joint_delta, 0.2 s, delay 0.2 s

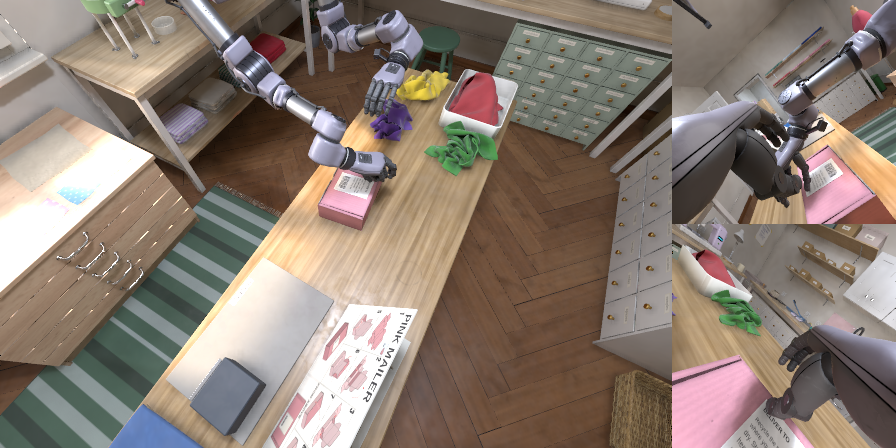R joints 33 -15 57 36 -54 -62, 646 26 905, 22 30 -93, 55 75 37, 50, tips 15 15 125, 23 80 125, 5 79 125, -11 40 66, -27 37 59. L joints 14 5 108 67 -79 -51, 525 91 1049, 23 -52 -82, -33 75 -57, 51, tips 15 -14 124, 23 -79 125, 5 -80 125, -14 -80 122, -35 -80 109. Torso joints 558. Base. Camera 1047 -452 1669, -40 30 -87, 62 78 -2

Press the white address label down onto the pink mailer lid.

R433526603550430486501t500499500i500500501m500500499r500500500l500500500 L503501498501500500501t500500500i500500500m500500500r500500500l500500500
